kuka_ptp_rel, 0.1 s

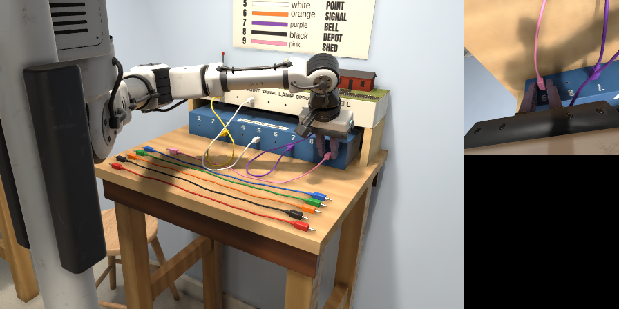R joints -33 84 85 101 -63 -87 -68, 818 -156 45, 41 0 -91, -1 100 0, 20. Torso joints 625. Base. Camera -59 -447 407, 77 50 -38, 55 -84 1

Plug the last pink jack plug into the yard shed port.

GRIP(25.8)
